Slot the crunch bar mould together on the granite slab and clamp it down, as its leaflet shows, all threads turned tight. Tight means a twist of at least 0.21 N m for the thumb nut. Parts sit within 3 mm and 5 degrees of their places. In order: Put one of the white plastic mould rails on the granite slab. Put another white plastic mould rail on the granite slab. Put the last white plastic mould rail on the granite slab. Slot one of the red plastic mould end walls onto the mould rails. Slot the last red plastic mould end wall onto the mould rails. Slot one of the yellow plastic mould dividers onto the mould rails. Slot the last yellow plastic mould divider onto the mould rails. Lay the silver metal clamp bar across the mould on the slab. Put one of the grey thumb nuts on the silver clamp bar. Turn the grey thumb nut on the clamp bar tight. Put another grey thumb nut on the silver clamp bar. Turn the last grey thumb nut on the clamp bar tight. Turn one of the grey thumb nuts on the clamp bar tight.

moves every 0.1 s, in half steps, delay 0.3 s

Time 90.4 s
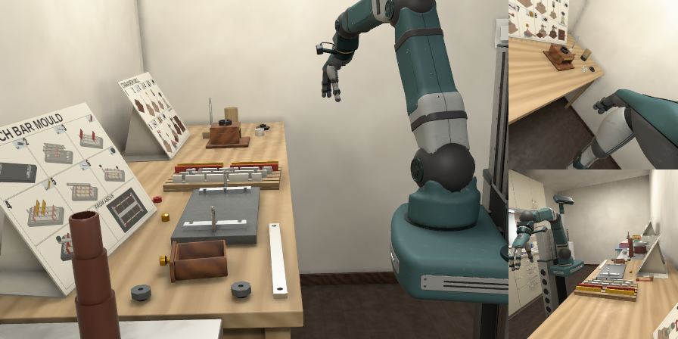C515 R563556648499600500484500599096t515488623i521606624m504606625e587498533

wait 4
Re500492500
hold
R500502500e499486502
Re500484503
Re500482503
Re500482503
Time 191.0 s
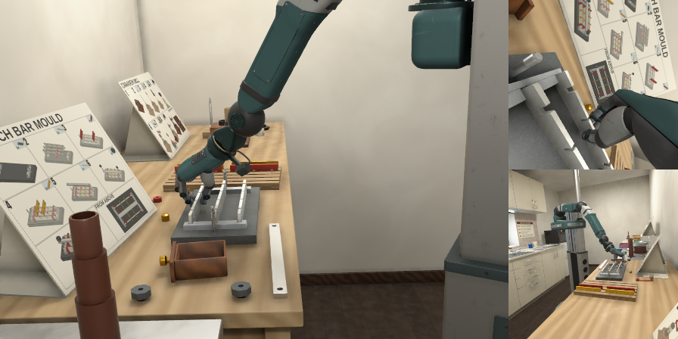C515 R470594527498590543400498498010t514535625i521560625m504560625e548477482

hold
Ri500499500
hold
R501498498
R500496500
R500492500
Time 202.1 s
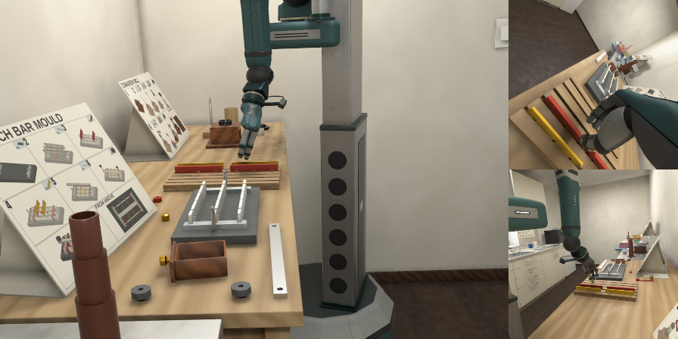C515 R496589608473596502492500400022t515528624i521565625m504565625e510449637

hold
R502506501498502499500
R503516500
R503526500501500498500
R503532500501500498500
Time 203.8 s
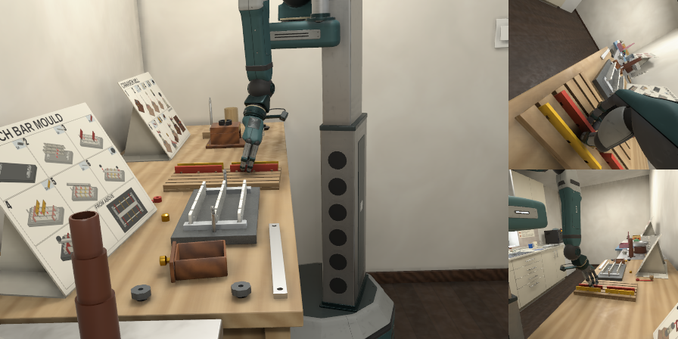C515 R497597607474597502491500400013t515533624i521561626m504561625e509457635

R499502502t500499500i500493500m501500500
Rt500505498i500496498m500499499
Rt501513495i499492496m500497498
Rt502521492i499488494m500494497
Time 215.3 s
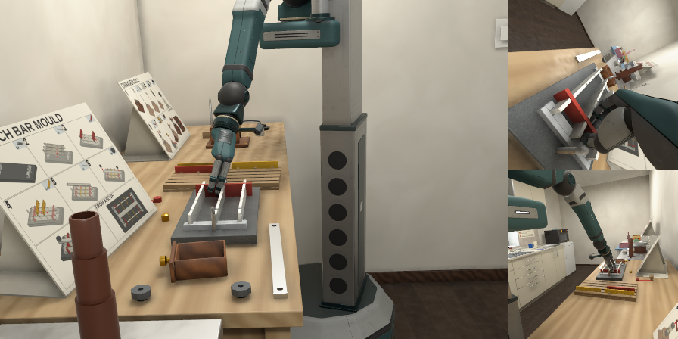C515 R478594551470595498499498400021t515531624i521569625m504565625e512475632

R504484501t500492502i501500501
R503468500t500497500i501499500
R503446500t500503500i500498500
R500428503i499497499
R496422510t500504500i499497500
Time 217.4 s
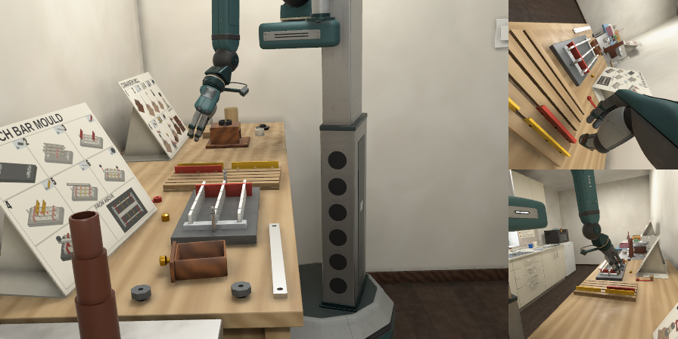C515 R462574615461592508480500402022t516528625i521566626m504565625e495438652

hold
hold
B502500502
B511500512
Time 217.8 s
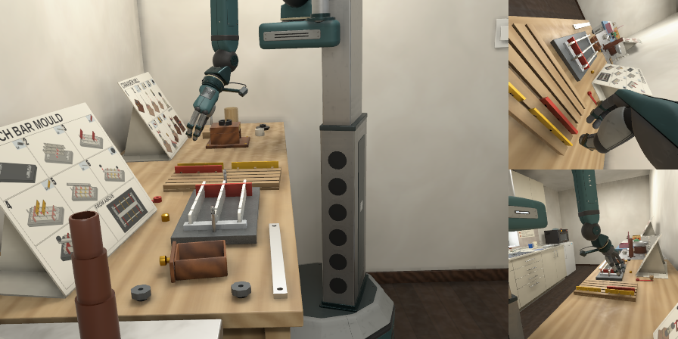C515 R461574618461591509478500402022t516528625i521566626m504565625e493438653

B525501528
R497502500 B537501540
B539501540
B530501532
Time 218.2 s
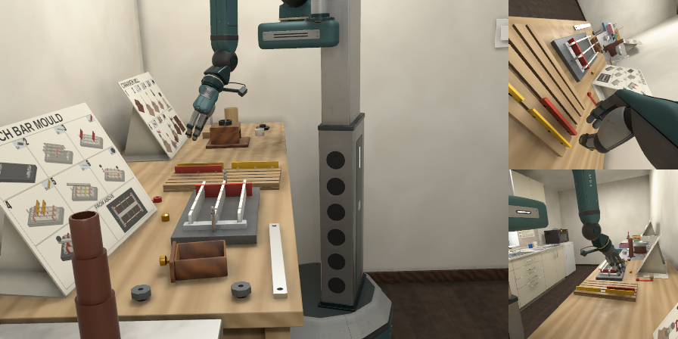C515 R461574617460591509480500402022t516528625i521566626m504565625e492438653

B514500516
R507498501
hold
hold
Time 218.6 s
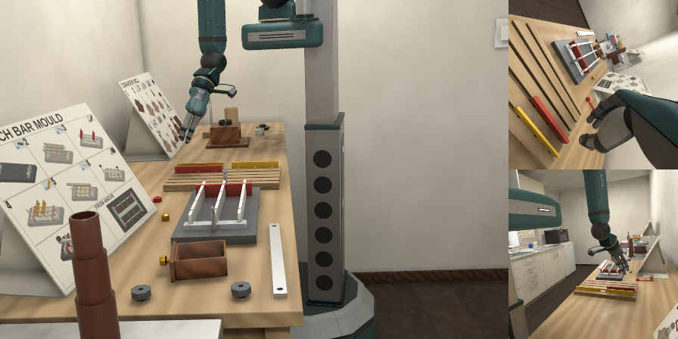C515 R456575611460592504492500400022t516528625i521566626m504565625e485438650

hold
hold
hold
R500498500
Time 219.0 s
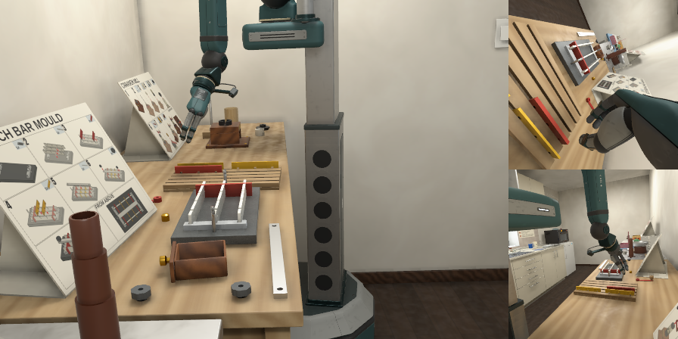C515 R456575611460591504492500400022t516528625i521566626m504565625e484438650

hold
hold
R502514501
R503532500
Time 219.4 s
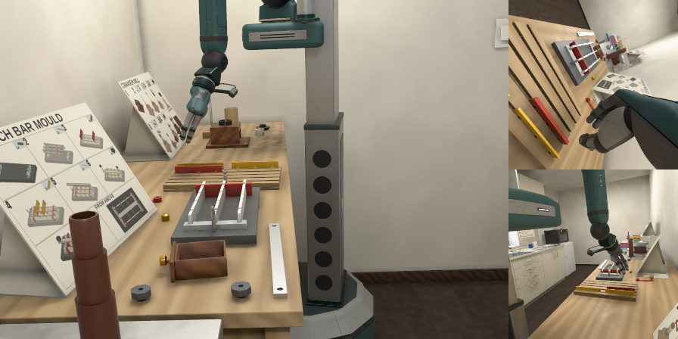C515 R456574611460591504491500400022t516528625i521566626m504565625e484438650

R503550500498502499500
R503560500
R502550501500500500500
R502532501
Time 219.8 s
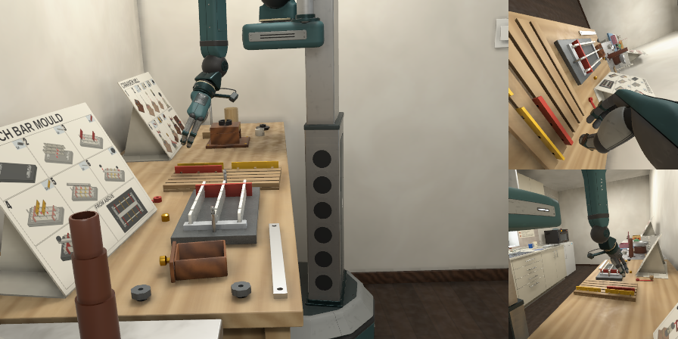C515 R457579611460592504491500400022t516528625i521566626m504565625e483441649

R500516500
hold
hold
hold
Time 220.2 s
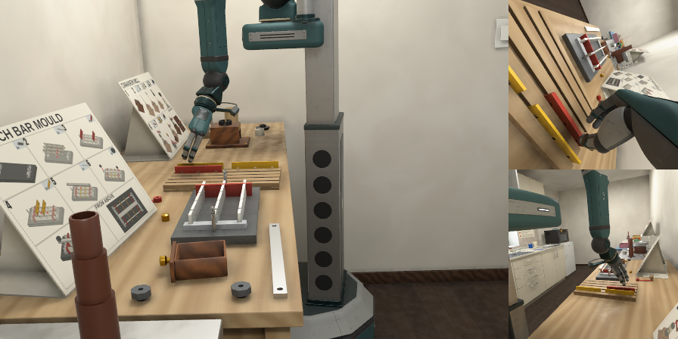C515 R457589611460592504491500400022t516528625i521566626m504565625e482451646

hold
R500506500
R501516498
R501526498
R502532501
R502528501
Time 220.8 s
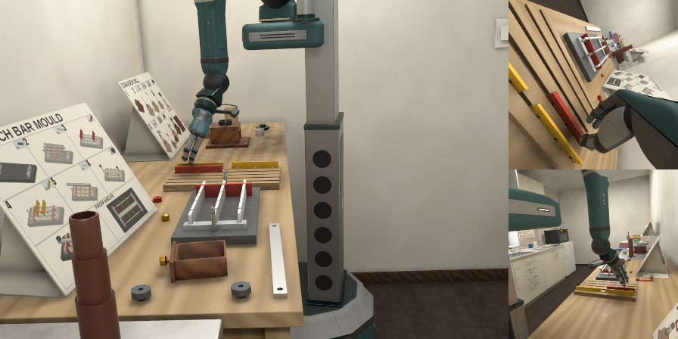C515 R457590611460592504491500400022t516528625i521566626m504565625e481452645

R500522500
hold
R500502500
hold
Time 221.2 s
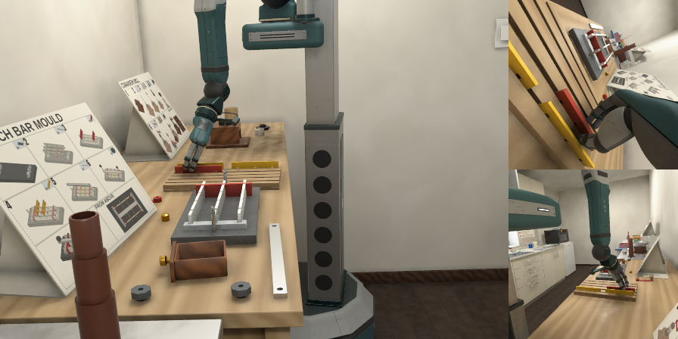C515 R457596611460592504491500400022t516528625i521566626m504565625e481458644

hold
Rt499506500i500494500m500496501
hold
Rt500506499i500493499m500495500
Rt500507499i500493499m500494499
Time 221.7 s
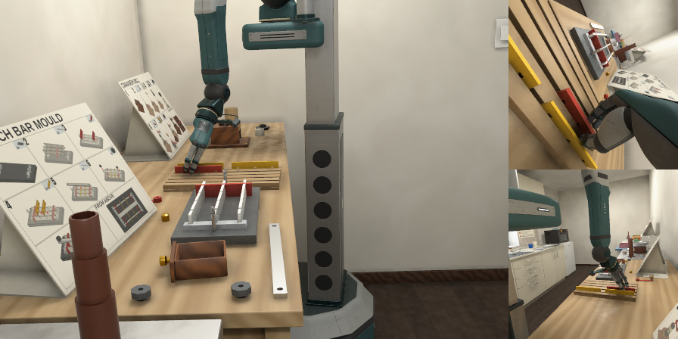C515 R457597611460592503491500400022t516528625i521565626m504565625e481459644

Ri500494500m500494500
Rt500504500i500495500m500495500
Rt500499500i500498500m501500500
Rt501508497i500495497m500498498
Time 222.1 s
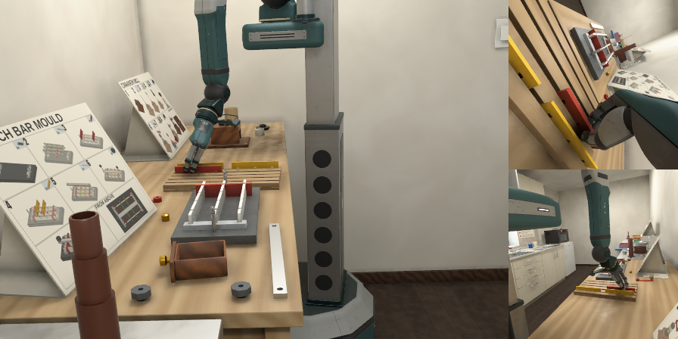C515 R457597611460592503491500400011t515534625i521560625m504561625e481460644

Rt502516494i500491496m500496498
Rt502521491i499487494m500494497
Rt502519492
Rm501494497
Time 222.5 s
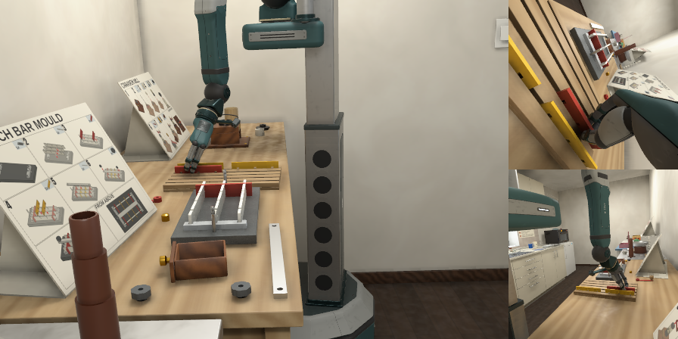C515 R457597611460592503491500400005t515536624i521556626m504557625e481459644

Rt501512496i500491497m501496498
hold
hold
R500496500
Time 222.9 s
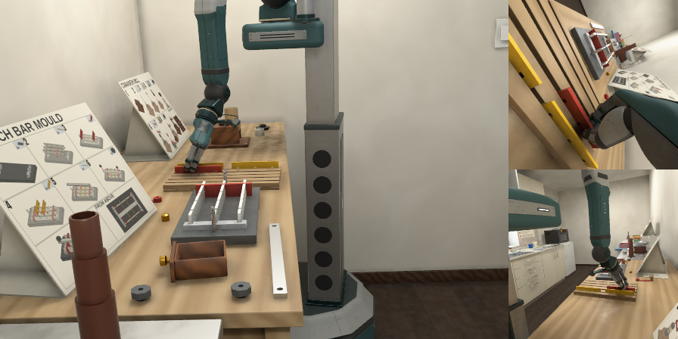C515 R457597611460592504491500400003t515538623i520556625m504557625e481460644

R500486500
R500466500
R500446500
R502424501
R502412501
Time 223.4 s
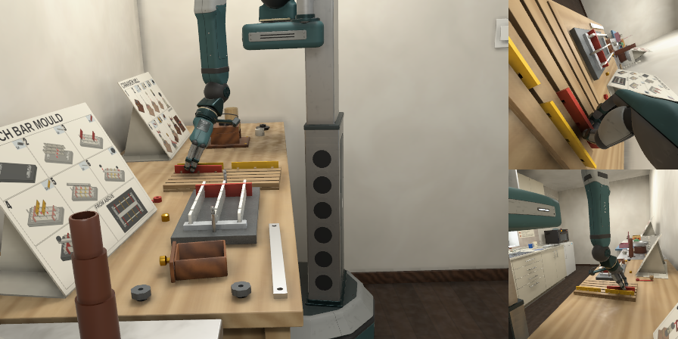C515 R457596611460592504491500400003t515538624i521556625m505557625e481458644

R499426502t502514495
R499450502t502516494i500489496m500495498
R497474500t502514495i500491496m500496498
Rt501513496i500491497
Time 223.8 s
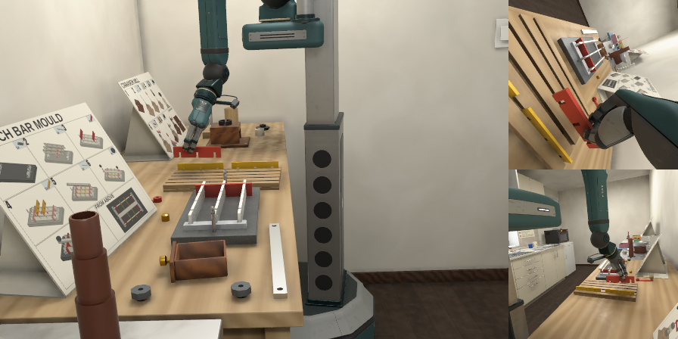C515 R457583611460592503491500400003t515538624i521556625m505557625e483443648

R500500500i499492497
hold
hold
B498500498
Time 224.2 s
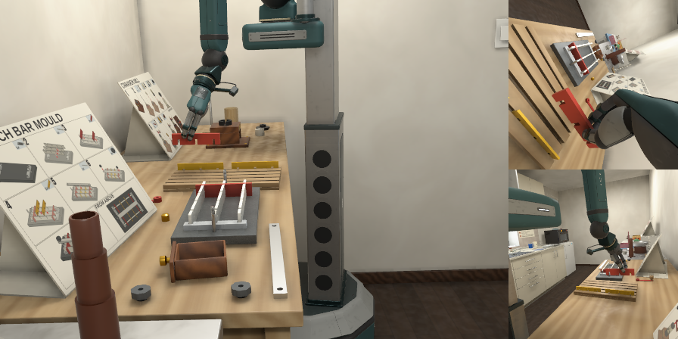C515 R457574611460592504491500400003t515538624i521555625m505557625e485437650

B493500491
B486500481
B479501470
R502498501 B472501460
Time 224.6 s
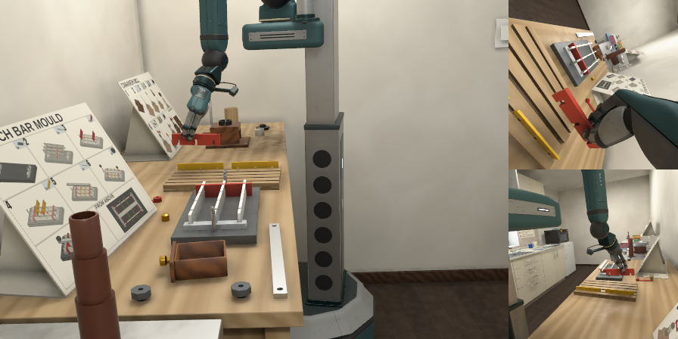C515 R457574611460592504491500400003t515538624i521556625m505557625e485437650

B465502453
B459502445
R502500501 B454503439
B450503433
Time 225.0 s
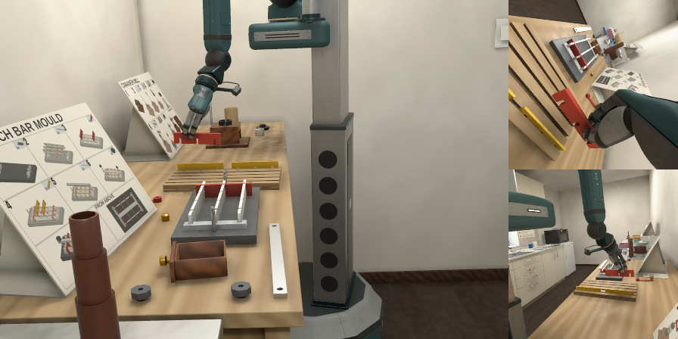C515 R457574615461592506484500401003t515538624i521556625m505557625e488437653

B446504429
B443504424
R500498500 B441505423
B439505421
